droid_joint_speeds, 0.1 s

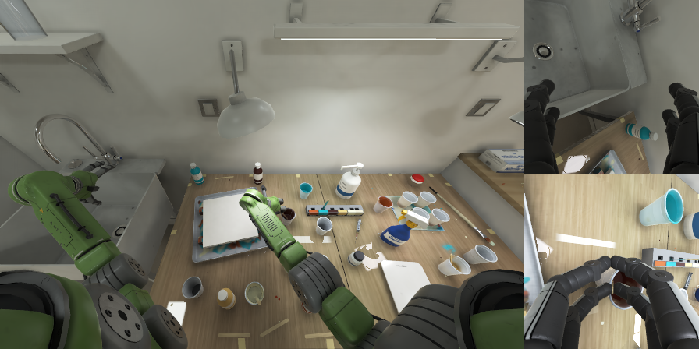R joints -32 -8 70 25 -6 -99 145, 552 -80 101, 38 -46 -80, 8 -85 53, 0, tips 18 -7 146, 18 6 147, -18 8 146, -18 -7 146. L joints 50 1 67 51 45 -92 149, 536 625 311, 64 30 -71, 77 -29 57, 126, tips 18 74 147, 18 -74 147, -18 -74 147, -18 74 147. Torso joints 739. Base. Head 0 48. Camera 112 2 834, 67 0 -74, 0 -100 0

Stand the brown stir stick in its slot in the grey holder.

[0.00, 0.00, 0.00, 0.00, 0.00, 0.00, 0.00, 1.00, 0.000, 0.000, 0.000, 0.000, 0.000, 0.000, 0.000, 0.000, 0.000, 0.000, 0.000, 0.000, 0.00, 0.00, 0.00, 0.00, 0.00, 0.00, 0.00, 0.00, 0.000, 0.000, 0.000, 0.000, 0.000, 0.000, 0.000, 0.000, 0.000, 0.000, 0.000, 0.000, 0.000, 0.000, 0.000, 0.00, 0.00, 0.00]
